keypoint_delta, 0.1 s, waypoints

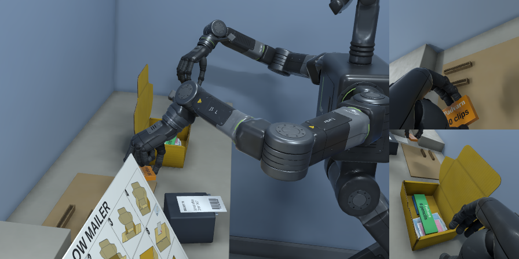R 37 478 1665, 0 97 -24, -71 -17 -68, 39, tips 15 20 125, 21 74 125, 4 74 125, -12 75 121, -28 77 109. L -83 550 1086, -3 100 -1, 95 3 32, 35, tips 15 -19 124, 24 -69 125, 6 -69 125, -10 -42 56, -22 -41 51. Base. Camera 1502, 3 37 93, 100 -8 0

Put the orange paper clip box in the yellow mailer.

R500501500502500504496499498t500499500i500501500m500500500r500501500l500501500 L529488644485501489510501514t501482497i499509498m499508498r500500501l500500500 B500500500
